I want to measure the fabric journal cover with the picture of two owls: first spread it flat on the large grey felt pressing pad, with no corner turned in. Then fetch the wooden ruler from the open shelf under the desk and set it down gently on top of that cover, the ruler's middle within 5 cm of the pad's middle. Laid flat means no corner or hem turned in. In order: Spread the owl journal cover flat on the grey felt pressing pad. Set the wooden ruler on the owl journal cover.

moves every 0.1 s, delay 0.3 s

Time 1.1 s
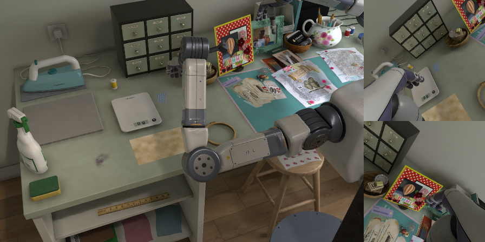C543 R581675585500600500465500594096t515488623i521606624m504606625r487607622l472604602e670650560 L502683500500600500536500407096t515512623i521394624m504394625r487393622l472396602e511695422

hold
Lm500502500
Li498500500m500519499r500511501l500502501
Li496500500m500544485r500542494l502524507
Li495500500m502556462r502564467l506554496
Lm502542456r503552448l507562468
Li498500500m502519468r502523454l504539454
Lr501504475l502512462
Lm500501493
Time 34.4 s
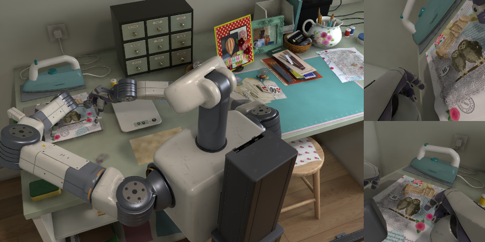C543 R408738529450585481447488584052t514500624i515589625m506544574r490541566l478539560e527714526 L369741511463592490553512416051t516500624i515411626m507456574r490460566l479461560e392673417

R542467498505498486500 L532502473500506491500e492499471
R543468498506497486500 L534504471500508489500e492500468
R541469498506497486500 L534503470500509487500e493502467
R538471499505497487500 L532504470500510485500e493504463
R532476499504498488500 L528503471500510484500e495505465
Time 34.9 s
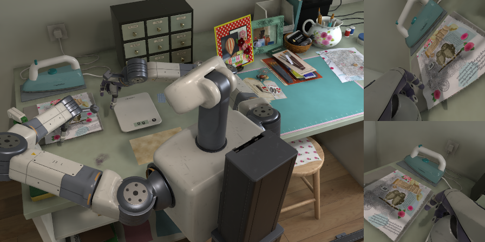C543 R427722529468594487443492582047t515504624i515589625m506544574r490541566l478539560e535701532 L384739499473596494547507412047t515496625i515411626m507456574r490460566l479461560e388669405

R527480499504498490500 L524503474499510484500
R522484499503498492500 L521503476498510484500
R519486499503499494500 L519503477497510483500
R518487499503499494500 L518503478497510483500
R517487499503499494500 L517503478496510483500
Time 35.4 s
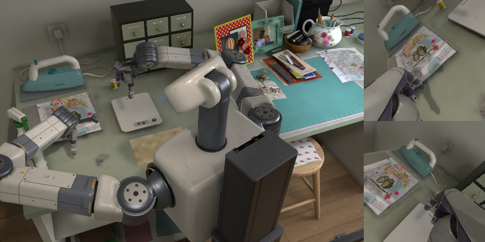C543 R446709528488599494438497579047t515504624i515589625m506544574r490541566l478539560e543687535 L400741484499600495530496405047t515496625i515411626m507456574r490460566l479461560e385672385

R516488500502498494500 L517504479496509484500
R515489500502498495500 L516503482496508486500
R513491500502499496500 L513503485497506489500
R509494499501500497500 L509501490497504492500e500502494
L505500494e500500497
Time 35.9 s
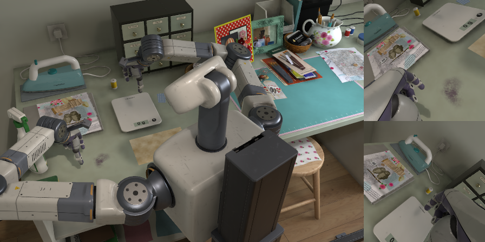C543 R454704528497600498437499577047t515504624i515589625m506544574r490541566l478539560e546683535 L409743474522597489513485402047t515496625i515411626m507456574r490460566l479461560e385675377

L501500498499501498500e500499499
Le500500499
hold
hold
R500499500 B499497504
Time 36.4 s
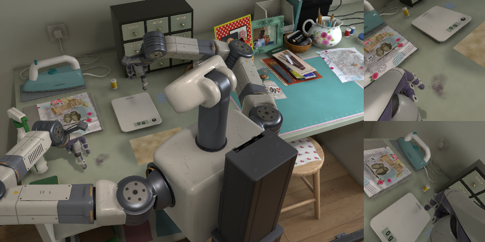C543 R457702528500600500436500577047t515504624i515589625m506544574r490541566l478539560e547680535 L412743470531594484507481402047t515496625i515411626m507456574r490460566l479461560e385677374

B497489513
B494479526
R502500501 B491468540
B487458552
B482450562
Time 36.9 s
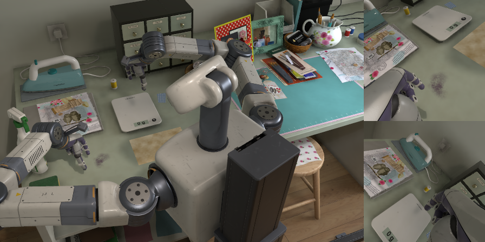C543 R456702527500600500435500576047t515504624i515589625m506544574r490541566l478539560e547680536 L413743469531594485509481402047t515496625i515411626m507456574r490460566l479461560e387677373

B477445570
B473442576
B469441578
B465443578
L500500501 B462446577
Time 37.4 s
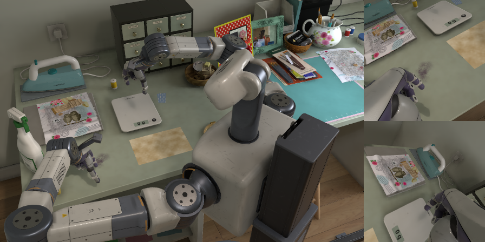C543 R456702519500600500420500560047t515504624i515589625m506544574r490541566l478539560e543680546 L426743452534594492530481406047t515496625i515411626m507456574r490460566l479461560e418677355

B462450573
B464458565
B467467556
B473474546
B480482533
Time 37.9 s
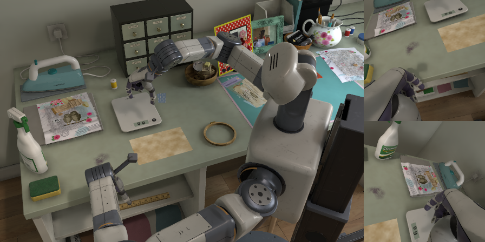C543 R463701501500600500407500536047t515504624i515589625m506544574r490541566l478539560e538680552 L453742429534594502554482418047t515496625i515411626m507456574r490460566l479461560e471677334

B487490521
hold
hold
hold
hold
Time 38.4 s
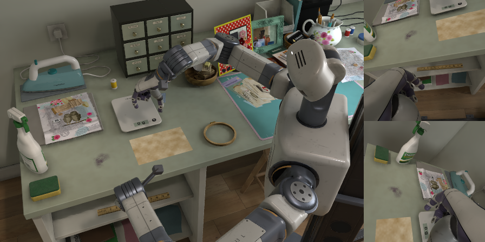C543 R469701490500600500403500523047t515504624i515589625m506544574r490541566l478539560e537680550 L468742418534594506564482426047t515496625i515411626m507456574r490460566l479461560e503677324

hold
hold
hold
hold
R500501500 L500501500
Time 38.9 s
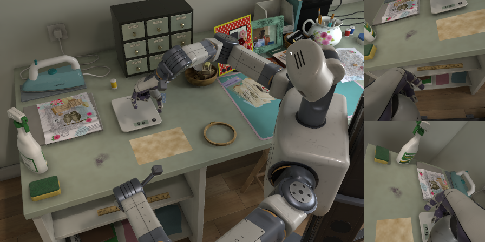C543 R469702490500600500403500524047t515504624i515589625m506544574r490541566l478539560e536681550 L467743418534594506564481426047t515496625i515411626m507456574r490460566l479461560e503677324

R500504500e500504500 L500504500e500504500
R500511500e500511500 L500510500e500511500
R500518500e500518500 L500518500e500518500
R500524500e500523500 L500524500e500522500
R500528500e500526501 L500529500e500525500
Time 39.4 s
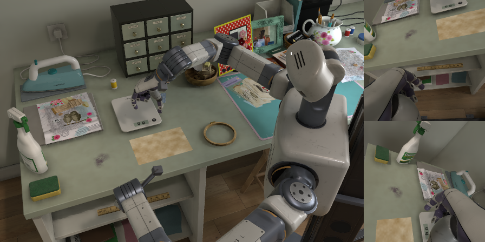C543 R469704490500600500403500524047t515504624i515589625m506544574r490541566l478539560e536682550 L467745418534594506564481426047t515496625i515411626m507456574r490460566l479461560e503678324

R500528500e500526501 L500528500e500525500
R500525500e500524500 L500526500e500525500
R500525500e500524500 L500525500e500525500
R500524500e500524500 L500524500e500524500
R500523500e500524500 L500523500e500523500
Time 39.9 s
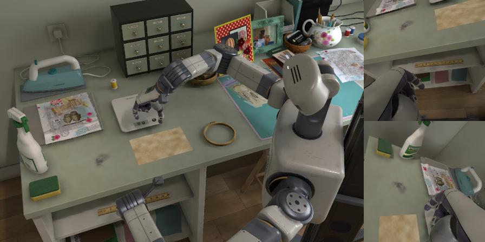C543 R469715490500600500403500524047t515504624i515589625m506544574r490541566l478539560e537692551 L467756418534594506564481426047t515496625i515411626m507456574r490460566l479461560e503688325

R500522500e500523500 L500522500e500523500
R500522500e500522500 L500521500e500523500
R500522500e500522500 L500522500e500522500
R500522500e500522500 L500522500e500522500
R500522500e500522500 L500522500e500522500
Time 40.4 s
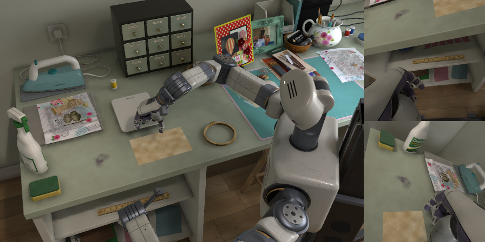C543 R469727490500600500403500524047t515504624i515589625m506544574r490541566l478539560e537704551 L467768418534594506564481426047t515496625i515411626m507456574r490460566l479461560e503700325

R500521500e500521500 L500521500e500522500
R500518500e500519499 L500518500e501520500
R500513500e499516499 L500513500e501518499
Re499510499 L500507500e501510499
hold
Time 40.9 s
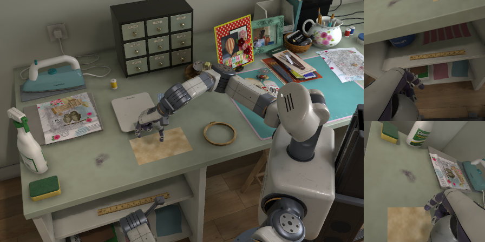C543 R469738490500600500403500524047t515504624i515589625m506544574r490541566l478539560e537716551 L467780418534594506564481426047t515496625i515411626m507456574r490460566l479461560e503713325

L500500500
R500501500
hold
hold
Li500499500
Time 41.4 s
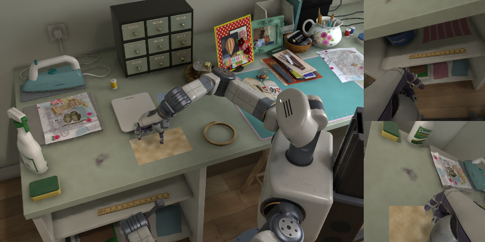C543 R469740490500600500403500524047t515504624i515589625m506544574r490541566l478539560e536719550 L467781418534594506564481426047t515496625i515411626m507456574r490460566l479461560e503715324

Lt500503500i500495500
Lt500509500i500490500
Lt500514499i501486498
Lt500513498i501489498
hold
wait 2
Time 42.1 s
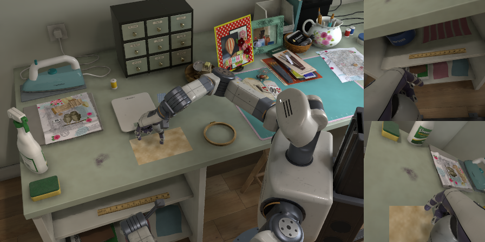C543 R469740490500600500403500524047t515504624i515589625m506544574r490541566l478539560e536719550 L467781418534594506564481426061t515504625i515400625m507456574r490460566l479461560e503715324

hold
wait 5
L497512509503502503500t500492502i500504502
L493525518507504506500t500484501i499512502
L489538527511507508500t500484498i499512502
L487543531513508510500t500488495i500510500
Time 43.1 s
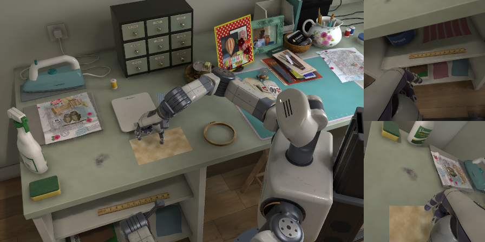C543 R469740490500600500403500524047t515504624i515589625m506544574r490541566l478539560e536719550 L467781418534594506564481426072t515512623i516394624m507456574r490460566l479461560e503715324

L486546533514508510500t500490488
L486547533515508510500t501490485e485536521
L486547533515508510500t500495491i500505489
L485547534515508510500t500496493i500510483
L485545538513508508500t500499498i501510485
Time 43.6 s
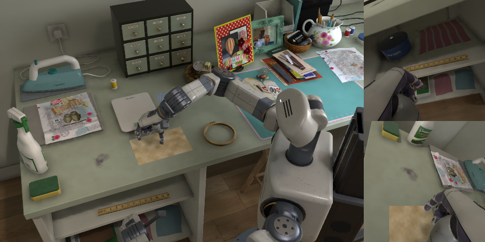C543 R469740490500600500403500524047t515504624i515589625m506544574r490541566l478539560e536719550 L461801432522595521555505417041t515490616i515411626m507456574r490460566l479461560e495729333

L485541542510508506500t500493497i500503503m500500499r500500499l500500499
L485530549504508502500t500499499i500498501m499500500r500500501l500499500
L485521555498509499500t500497500i500503497r500501500e484523562
L486511559492508497500t501493499i502512490m500500497r500500498l500499498
L489505556488507496500t500502500i500501495m501500500r500499500l500501500
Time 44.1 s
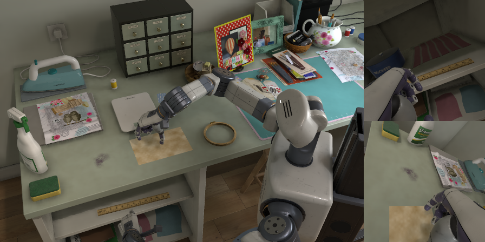C543 R469740490500600500403500524047t515504624i515589625m506544574r490541566l478539560e536719550 L455820449515592536542527414030t516484607i516421612m507456574r490460566l479461559e493753344

L492501545488506497500i500497498m500500501r500500501l500501501
L493499532491504498500l500500501
L496500517495502499500
hold
hold
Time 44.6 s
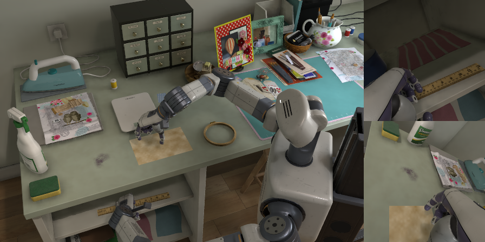C543 R469740490500600500403500524047t515504624i515589625m506544574r490541566l478539560e536719550 L449826475524594523531515406026t516482607i516424608m506456573r490460566l479461559e485757377

hold
L498507508496500500500
L496513517493500498500
L497516520492500498500
L497516513494499499500
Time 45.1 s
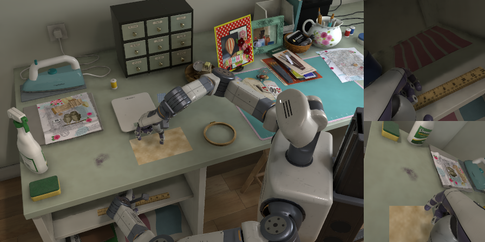C543 R469740490500600500403500524047t515504624i515589625m506544574r490541566l478539560e536719550 L448826479525595518529510405030t516484607i516422608m506456574r490460566l478461559e485756384

L499515506
L499512502499500500500
L500507501
L500504500
hold
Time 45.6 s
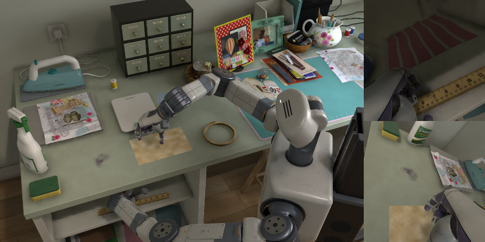C543 R469740490500600500403500524047t515504624i515589625m506544574r490541566l478539560e536719550 L447833485527596509530500405030t516484607i516422608m506456574r490460566l478461559e488758399

hold
Lt500495500i501505500
hold
Li501505500
Lt499495500i500505500
Li500505500
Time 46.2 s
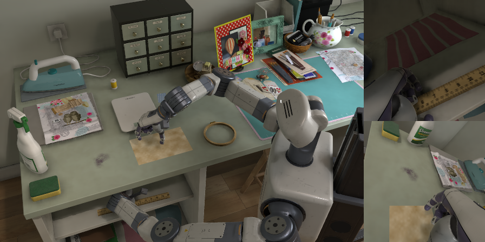C543 R469740490500600500403500524047t515504624i515589625m506544574r490541566l478539560e536719550 L447834485527596508530500404028t517483607i517424608m506456574r490460566l478461559e488759401

Li500505500
Li501505500
Lt500498500i501505500
Lt500496500i501505500
Lt500495500i500505500
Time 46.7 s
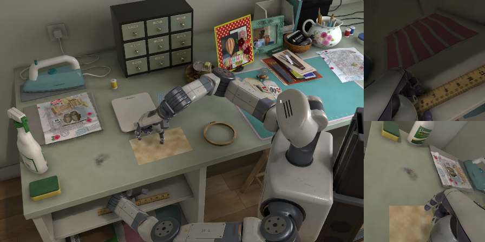C543 R469740490500600500403500524047t515504624i515589625m506544574r490541566l478539560e536719550 L447834485527596508530500404020t517479606i517432608m506456574r490460566l478461559e488759401

Lt500497500i500502500
Li500502499m500500499r500500499
Lt500496498i501505497m500500497r500500497l501500498
Li501506497
Lt499496498i501507497m500500497r500500497l501500497
Lt499495498m500500497r500500497
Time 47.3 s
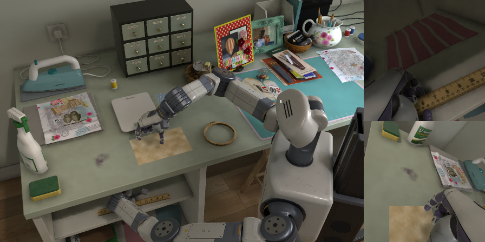C543 R469740490500600500403500524047t515504624i515589625m506544574r490541566l478539560e536719550 L447834485527596508530500404015t518476607i518435608m506456574r490460566l478461559e488759400

hold
Lm501500497r500500497l500500498
hold
Lt499496498m500500497r500500497l500499498
L501501500
L501497500501500500500m500500497r500499498l500499498
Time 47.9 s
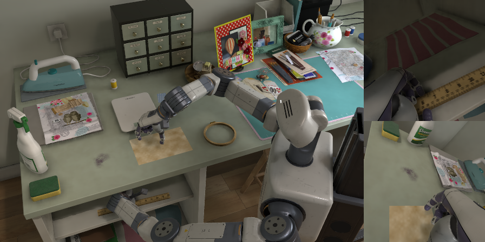C543 R469740490500600500403500524047t515504624i515589625m506544574r490541566l478539560e536719550 L447834485527596509530500404015t518475607i518434608m506456568r490460561l479460555e488759400

L501492499502500500500e496494490
L500488498t499497498i501507497m500499497r500499498l500499498e495491488
L500487492504500501500t499499498i501505498r500499499e494492478
L501488482508501502500t499500498i500504498m500499500r499498500l501500500
L501490467512501503500i501505498m500500502
L502492455515501504500t500499499m500501503r500499501l500501502
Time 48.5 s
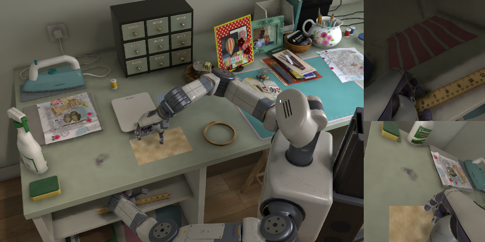C543 R469740490500600500403500524047t515504624i515589625m506544574r490541566l478539560e536719550 L447832485527596510530502405015t517475607i518434608m507456564r490460558l478459552e487757398

L501495448516501505500t500498499l500500501
L501496445517502505500t500497499i501505498m500500499e520522437
L501493446517501504500t500496498i501506497r500499499l500499499e524519443
L502486447515500504500t500496498m500499498r499499498
L504476452512498503500t500495498i501507497l500499498
